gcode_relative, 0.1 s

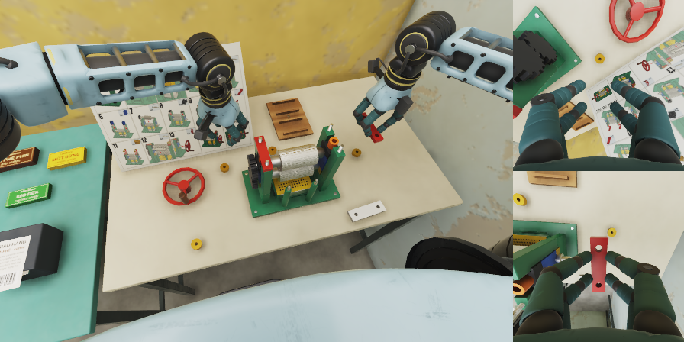R 440 -387 185, 1 0 -100, 7 -100 0, 16, tips 19 -15 131, 19 17 131, -19 16 130, -19 -16 130. L 509 -28 176, 14 -2 -99, 58 81 7, 35, tips 18 25 131, 19 -26 131, -19 -25 131, -19 26 131. Base. Camera 119 -18 649, 48 -11 -87, -23 -97 0

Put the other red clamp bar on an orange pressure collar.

T1 G91 G1 X-5.9 Y20.9 Z17.8 A0.0 B0.1 C-0.8 S1.5
T2 G91 G1 X2.8 Y2.5 Z-22.5 A-0.9 B-0.1 C4.7 S34.2
